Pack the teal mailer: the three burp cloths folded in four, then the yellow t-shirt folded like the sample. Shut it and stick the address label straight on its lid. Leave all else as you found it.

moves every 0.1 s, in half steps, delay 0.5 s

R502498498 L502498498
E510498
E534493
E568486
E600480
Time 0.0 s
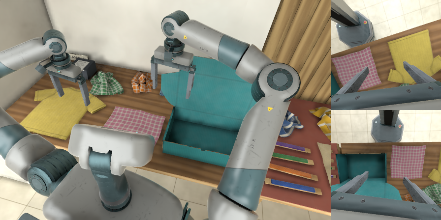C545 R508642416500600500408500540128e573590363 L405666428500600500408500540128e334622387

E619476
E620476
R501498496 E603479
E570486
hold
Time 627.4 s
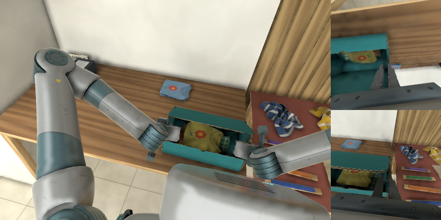C545 R583675379517568571596505472015e645589327 L507675400520568570403504524014e422592378

R558484486487496499500e546480433 L513486470491502504500e522472497
R560482485487498499500e544482434 L522484470493502504500
R551480490487498499503e535482442 L526482471493502506500
R535472493485498499500e518474455 L528482473493504506500
R520464499482500502500 L531480474493504506500
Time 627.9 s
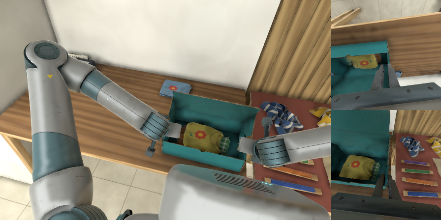C545 R586674375515579560596503472014e650583319 L506674394517579559403503524014e421585375

R510448506481500505500 L528480473493504504500
R504438509481500505503 L528480473493502504503
R503432512481500505500 L526480473
R505434513481500505500e486462485 L526478473500500502500
R504444516481500505500 L524478474
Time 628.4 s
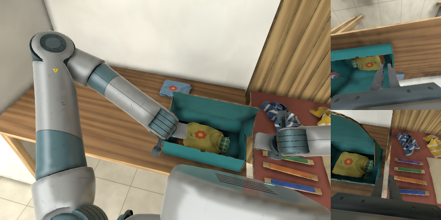C545 R596669374514585550596500473017e657577307 L513670388515583554404500526014e429578375

R502456518481500507509 L526476471504500499503
R498472525481500507500 L526476473504500499500
R492484535481500507508 L526476473504500499500
R481492548481500505500 L526476473504500499500
R471496560481500505507 L526476473504500499504
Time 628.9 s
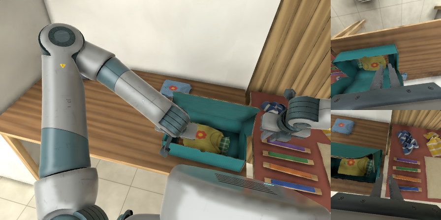C545 R597657376511592539596500474020e655569302 L518667383514584552404499527017e437573375

R460496571483500504500 L527474475503500497500e539476491
R453496579483500504508 L525476475503500497500
R446498585484500504500 L524476480503502497500
R445498587483500504507 L524476482504502499504
R443498588484500504500 L523476484506500499500
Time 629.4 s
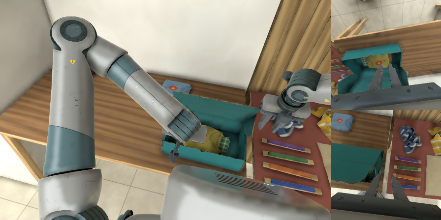C545 R595653385507597525596500474045e649569309 L524662378514582555404499526024e446569374

R446498585484500504507 L523476484506500499503
R446504581489500505500 L523476486508500498500
R446512581493500504506 L523474486508500498503
R442526582496500501500 L524474488508500498500
R441538586496500501506 L522476489506500499503
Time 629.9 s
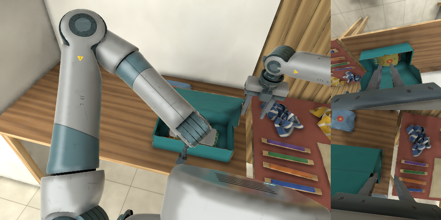C545 R585653402503599511596500473059e634572328 L529657374516581557404500527028e453564372

R439550587 L520478491505500497500
R440560584498500500506 L518480491505500497500
R443566578498500500500 L517482492508500498500
R449568568498500500506 L515484492508500498503
R459566551498500500500 L511486493
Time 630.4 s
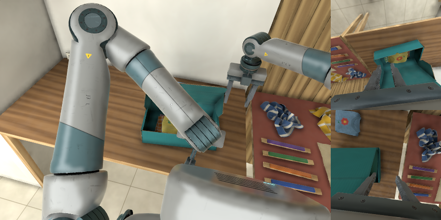C545 R574657420501600504596500474078e615581344 L534652372516577561404499527037e460560369

R469564534 L509488496506500499500
R480560519500500500500 L508490498
R488556509 L508492500504500499500
R492554502 L509492502504500499500e504498499
R496554499 L507494504504500499503e502498500
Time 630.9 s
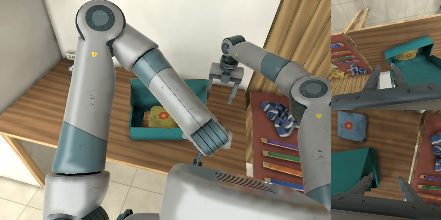C545 R562671437500600500596500474090e592597356 L538649370517574565404500527040e465557367

R495552497 L508494506504502499500
R495552495 L506494509504500499500
R495554495 L506496509504500499500
R497550495 L504496509504500499500
R499536494500500498500
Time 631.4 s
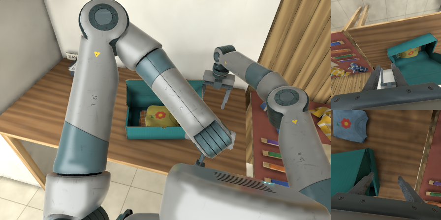C545 R559683440499600500596501474090e586607358 L540647371518572567404499527043e467556366

hold
hold
hold
hold
L499500502
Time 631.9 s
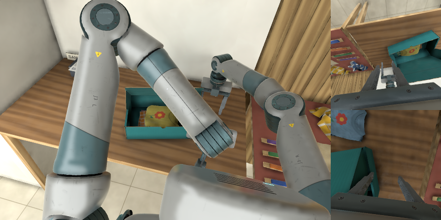C545 R558690439498600501596503473090e587611359 L541646373519570569404499527043e467556366

L493488506496498499500
L482466511492496500500
L471446515488492501500
L464438521486492503500
L461440528484492504497
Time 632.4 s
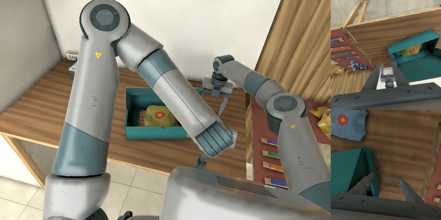C545 R558690439495600501596505473090e588612359 L541647373519570569404499527043e467557367

L461446534484490502497e420488484
L460450539484490502500
L458458541484490502500
L457466543484492504500
L454476548484492504500
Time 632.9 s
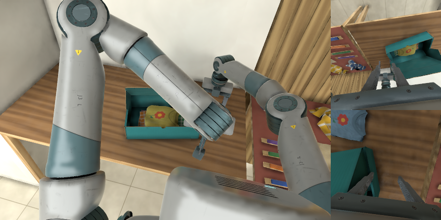C545 R558690439495600501596505473090e588612359 L535637376515576564403500523040e454553364

L452486555484490504500
L448494564484488502500
L443500580484488502497
L437502596484488500500e443540512
L432504611484488500500
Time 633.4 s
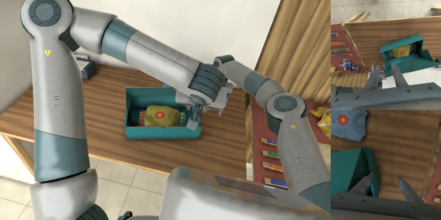C545 R558690439495600501596505473090e588612359 L527629385509583555401500516040e439554363

L432504617486488501500
L434506617486488501500
L440506611486488501500
L450508592484488502500
L464508571484488502500
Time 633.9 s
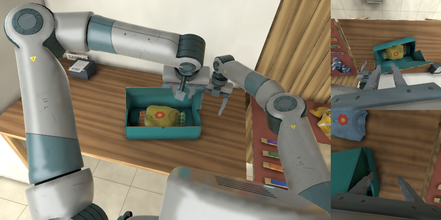C545 R558690439495600501596505473090e588612359 L515628402504589545400501508037e427561365

L478512544486490501500
L491520521490494500500e513510511
L498530500492498500500
L501542485492500500500
L500540484
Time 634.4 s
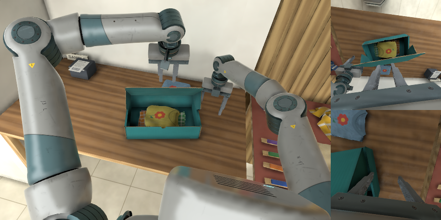C545 R558690439496600501596505473090e588612359 L503630423500594533400501499037e424569369

hold
L501512496498500500500
hold
hold
hold
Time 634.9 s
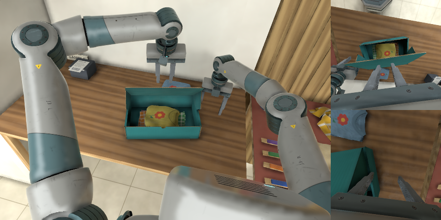C545 R558690439496600501596505474090e588612359 L501636424499596527400500497037e425572371

hold
hold
L500500502
L501502504
L501502506
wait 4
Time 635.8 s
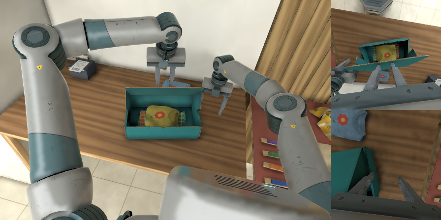C545 R558690439496600501596504474090e588612359 L501638423499597526400500497037e425573371

L501502498
L501504494
L502508489
L500508490
L502510489
L502510489
L501510487
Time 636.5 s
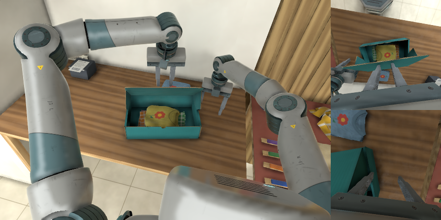C545 R558690439496600501596504474090e588612359 L502638424499597526400500497037e425573371

L501510487
L501510487
L502510489
L500510490
L500510490
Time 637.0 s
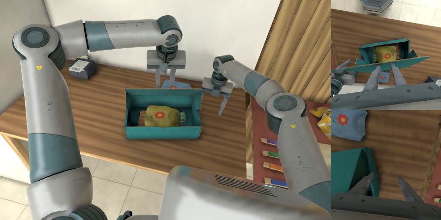C545 R558690439496600501596504474090e588612359 L502640421499597526400500497037e424573371

L500512490
L502512489
L502512489500498500500
L502510491
L500512492
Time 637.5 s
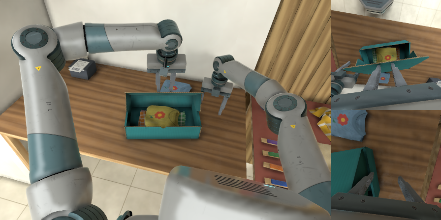C545 R558690439496600501596505474090e588612359 L502642419499597526400500497037e423574371

L500512492
L500512490
L502512489
L502512489
L502512491e502500500
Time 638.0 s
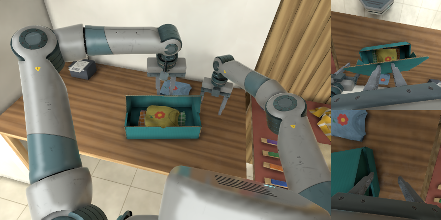C545 R558690439496600501596504474090e588612359 L502644417499597526400500496037e423574371

L502512491
L502512491
L500512492
L500514492
L500514492
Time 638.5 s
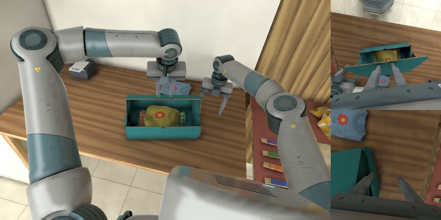C545 R558690439496600501596504474090e588612359 L502646415499597526400500496037e422575371

L500514492
L501512494
L501514494
L501512494
L501510494
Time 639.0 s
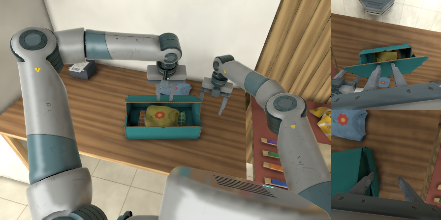C545 R558690439496600501596505474090e588612359 L502649413499597526400500496037e422575371

hold
hold
hold
L502502500
L502516491
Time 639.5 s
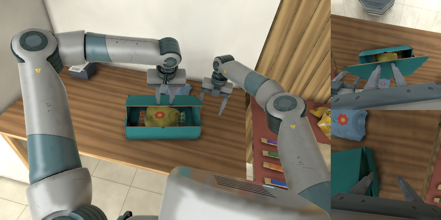C545 R558690439496600501596505474090e588612359 L502651411499597526400500496037e422576372

L502534483
L501546477498502500500
L500550475
L501548477e500516508
L501550479e502518510
L502548481e502516510
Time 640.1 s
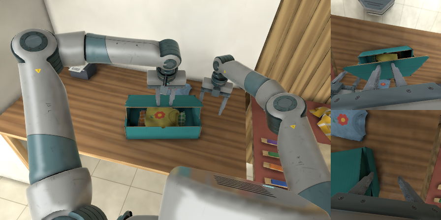C545 R558690439496600501596504474090e588612359 L502653410499597526400500496037e421577372

L500544484
L500530490
hold
hold
L500502500
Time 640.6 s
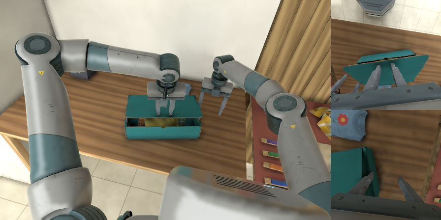C545 R558690439496600501596504474090e588612359 L502663406499597526400500497037e421581374

hold
hold
R504506493497500486497
R507484494496502484500
R513468493496502483500
R518456489498502484497
